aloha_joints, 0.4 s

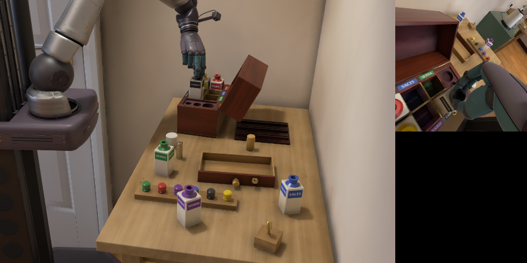R joints -40 34 10 84 -36 87 135, 456 259 181, 2 -1 -100, 24 -97 2, 14, tips 15 31 124, 24 59 126, 6 61 125, -10 43 56, -22 42 51. Torso joints 665. Base. Camera 443 -1122 667, 1 89 -45, 100 0 3
[-0.691, 0.599, 0.171, 1.464, -0.634, 1.518, 2.359, 0.14, 0.015, 0.031, 0.124, 0.024, 0.059, 0.126, 0.006, 0.061, 0.125, -0.010, 0.043, 0.056, -0.022, 0.042, 0.051, 0.665, 0.000, 0.000, 0.000]

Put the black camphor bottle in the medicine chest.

[-0.692, 0.614, 0.168, 1.476, -0.637, 1.494, 2.373, 0.00, 0.017, 0.049, 0.118, 0.022, 0.048, 0.122, 0.006, 0.054, 0.123, -0.011, 0.042, 0.056, -0.021, 0.042, 0.051, 0.665, 0.000, 0.000, 0.000]
